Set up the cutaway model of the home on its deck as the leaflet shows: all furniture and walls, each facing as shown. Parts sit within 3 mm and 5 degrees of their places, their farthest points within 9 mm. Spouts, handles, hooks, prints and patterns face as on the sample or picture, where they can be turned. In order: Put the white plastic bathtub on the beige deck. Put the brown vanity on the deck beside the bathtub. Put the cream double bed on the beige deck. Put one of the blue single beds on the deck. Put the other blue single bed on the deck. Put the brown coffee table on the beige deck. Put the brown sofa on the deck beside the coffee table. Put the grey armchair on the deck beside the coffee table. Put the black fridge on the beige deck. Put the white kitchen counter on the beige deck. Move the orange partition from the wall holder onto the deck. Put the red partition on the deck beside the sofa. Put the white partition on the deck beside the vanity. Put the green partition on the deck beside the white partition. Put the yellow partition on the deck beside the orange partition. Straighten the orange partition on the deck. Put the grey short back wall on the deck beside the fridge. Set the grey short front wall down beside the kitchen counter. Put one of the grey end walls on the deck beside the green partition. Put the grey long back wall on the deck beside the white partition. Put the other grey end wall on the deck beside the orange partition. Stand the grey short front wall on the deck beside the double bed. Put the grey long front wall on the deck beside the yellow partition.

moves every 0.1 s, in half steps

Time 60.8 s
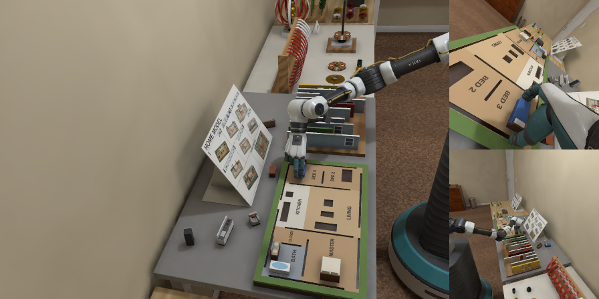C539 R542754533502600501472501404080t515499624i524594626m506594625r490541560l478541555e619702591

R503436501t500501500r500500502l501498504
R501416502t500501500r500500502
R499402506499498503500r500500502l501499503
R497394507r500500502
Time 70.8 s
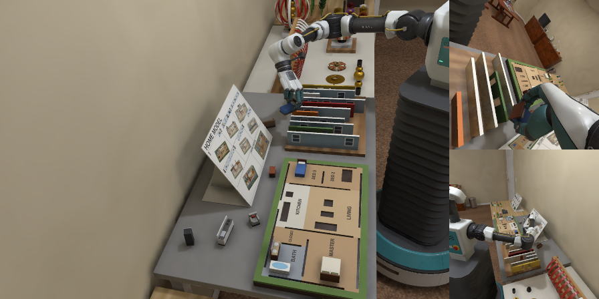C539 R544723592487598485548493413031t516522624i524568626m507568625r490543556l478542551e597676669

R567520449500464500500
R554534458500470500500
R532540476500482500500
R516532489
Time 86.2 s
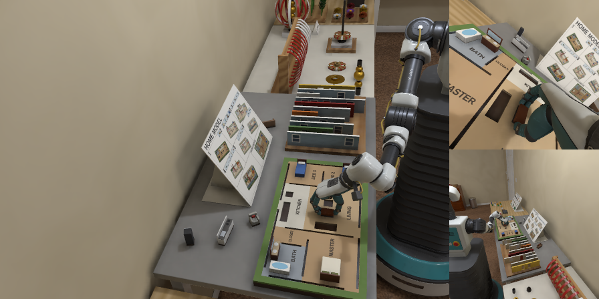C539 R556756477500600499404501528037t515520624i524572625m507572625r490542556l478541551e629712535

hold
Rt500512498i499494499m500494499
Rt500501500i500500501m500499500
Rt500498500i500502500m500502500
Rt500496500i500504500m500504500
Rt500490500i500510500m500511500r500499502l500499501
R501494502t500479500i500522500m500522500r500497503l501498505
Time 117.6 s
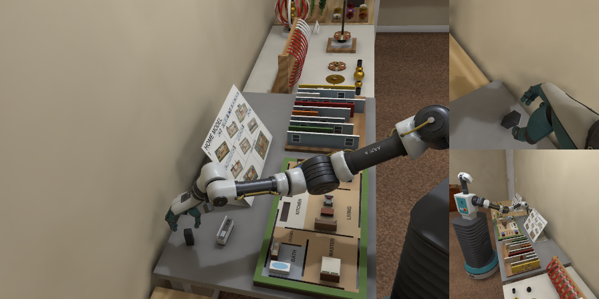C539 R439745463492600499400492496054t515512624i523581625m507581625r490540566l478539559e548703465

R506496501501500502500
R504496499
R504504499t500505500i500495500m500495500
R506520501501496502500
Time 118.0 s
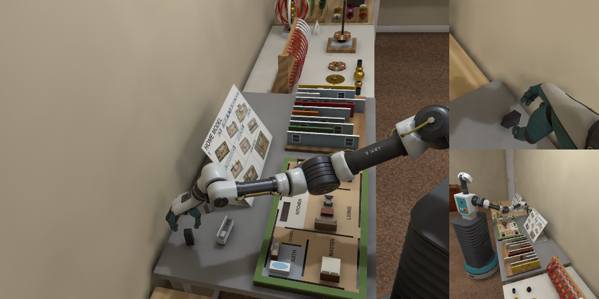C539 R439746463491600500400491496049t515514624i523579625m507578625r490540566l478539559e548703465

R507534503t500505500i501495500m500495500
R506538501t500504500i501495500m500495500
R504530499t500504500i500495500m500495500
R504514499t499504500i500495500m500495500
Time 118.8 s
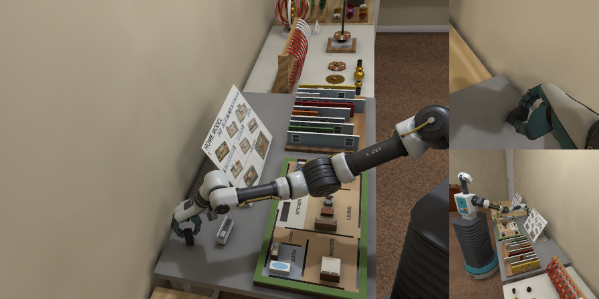C539 R439753463491600500401491493027t515524624i524566625m506566625r490540566l478539559e548704464

R504494499500500500500t500505500i500495500m500495500
Rt500505500i500495500m500495500
Rt500504499i499499499m500498499
Rt501513496i499495498m499495497r500500498l501500499
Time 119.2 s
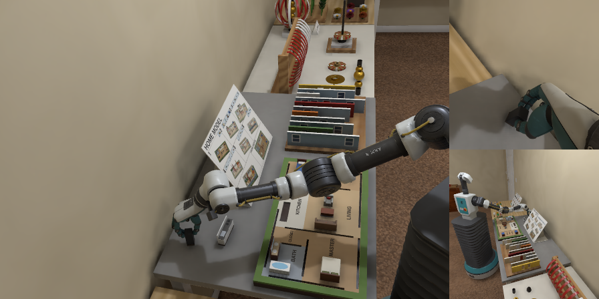C539 R439753463491600500401491493023t515526625i524564625m507563626r490540566l478539559e548704464

Rt502521494i498491497m499491496r500500497l501500497
Rt502523493i499489497m499490496r500500497
Ri498488497m500489496r500500497l501500497
R506494501r500500497
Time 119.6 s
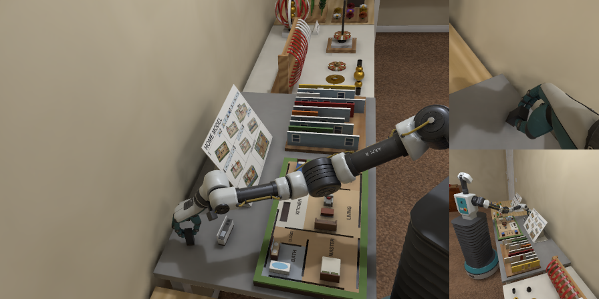C539 R439753463491600500401491493021t515527624i523563625m506563625r490540562l479539556e548704464

R507492503m500489495r500500497l500500498
Rt502523493i499489496r500500497l500500498
hold
Rr500501497l500501498
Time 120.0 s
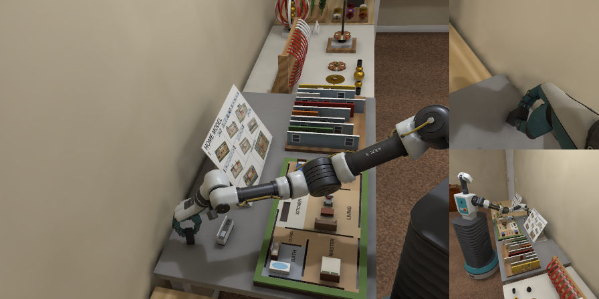C539 R440753464491600500401491493021t515527624i524563625m507562625r490540559l479540553e548704465

hold
hold
R506482498500502500500r499501499l500501499
R507464500500504500500
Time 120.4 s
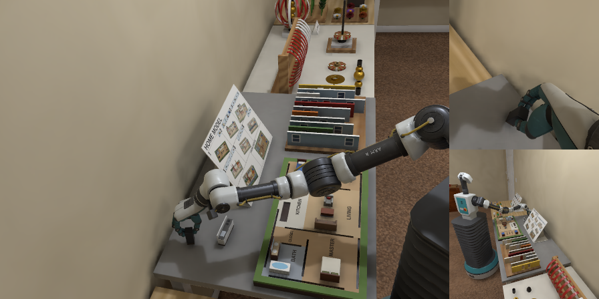C539 R440752463491600500401491494021t515527624i524562625m507562625r490541557l478541552e549705465

R512452506501514502500
R517454510499524503500r500502499
R522464514500534500500
R525474515500538500500
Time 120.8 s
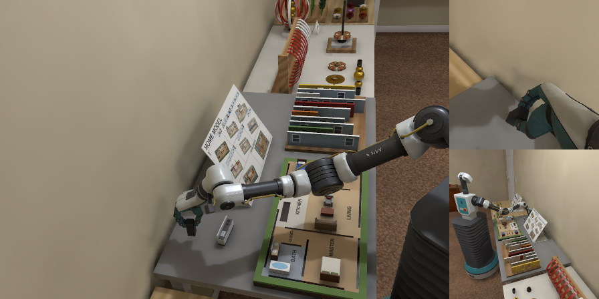C539 R442744466491600502401491513021t515527624i524562625m507562625r490543556l478541551e551708468

R527480515500538500500
R530484516500538500500
R533482516500538500500
R536484514500538500500
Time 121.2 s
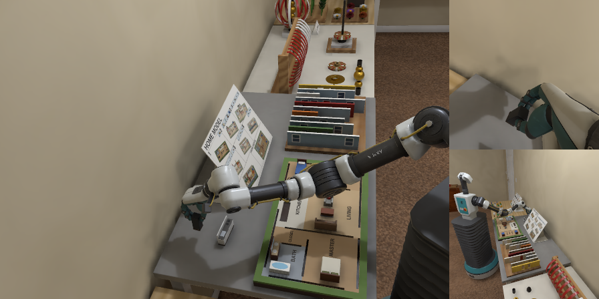C539 R448741469491600504408490539021t515527624i524562625m507562625r490543556l478541551e554711469

R538484513500538500500
R541484513500538500500
R542484512500538500500
R544484511499538498500
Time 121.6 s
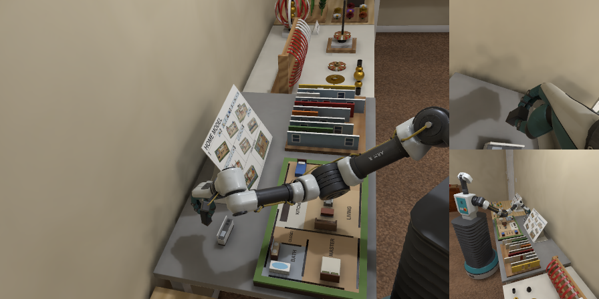C539 R456739472492600506422490562021t515527624i524562625m507562625r490543556l478541551e556714469

R547484509499538498500
R549484507502538499500
R552484505502538499500
R554484504500538500500
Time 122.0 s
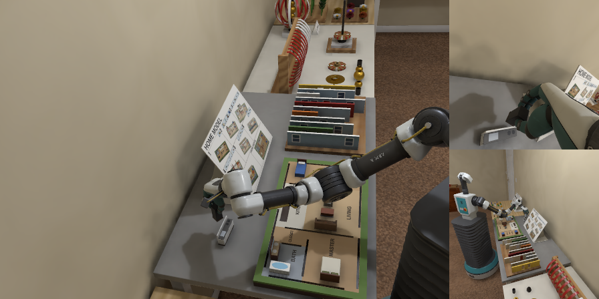C539 R466736473494600508442490581021t515527624i524562625m507562625r490543556l478541551e558717469

R554484501499536498500
R553484500499534498500
R548486499499530498500
R538490498502524499500
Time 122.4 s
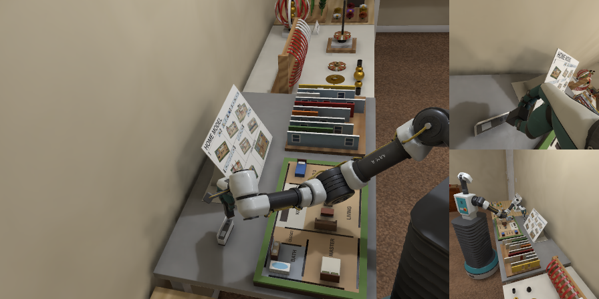C539 R476734474496600508462491592021t515527624i524562625m507562625r490543556l478541551e559718468

R523492498502514499500
hold
hold
hold
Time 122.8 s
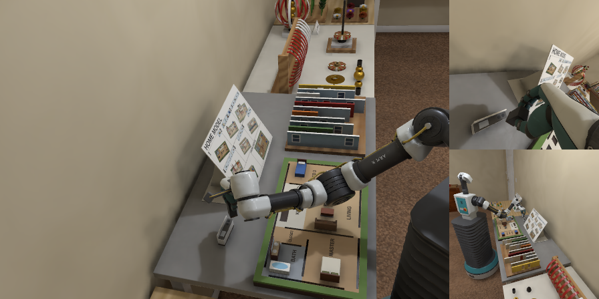C539 R478734474497600509466490593021t515527624i524562625m507562625r490543556l478541551e559719467

hold
hold
R502498499
hold
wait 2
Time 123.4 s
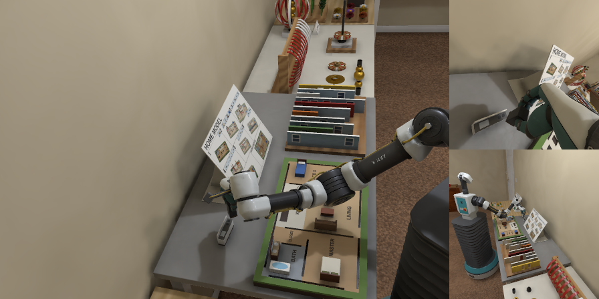C539 R477734473497600509466490593021t515527624i524562625m507562625r490543556l478541551e559719467

B500501499
Rt503524492m499490496 B503505492
B507512481
R502494496 B513520467
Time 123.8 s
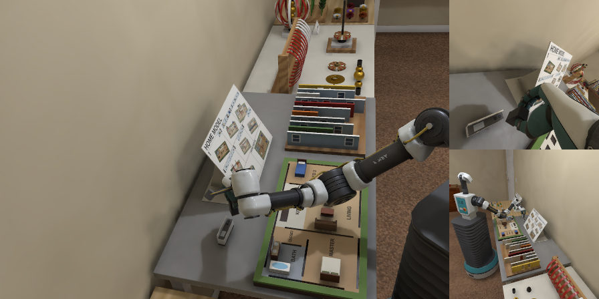C539 R480734477497600509469491595021t515527624i524563625m507563625r490543556l478541551e561719467

R503494493 B518528455
B522535444
B525541435
B528544428
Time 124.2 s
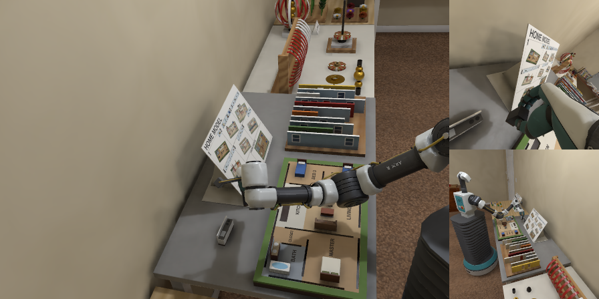C539 R492734486499600509486490598021t515527624i524563625m507563625r490543556l478541551e569719463

B531546424
B532547421
B531546423
B530545426
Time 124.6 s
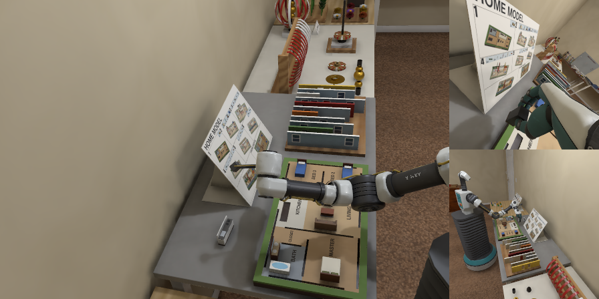C539 R510734497501600509508491599021t515527624i524563625m507563625r490543556l478541551e580719458

B528542432
B524537439
B520531448
B515524459
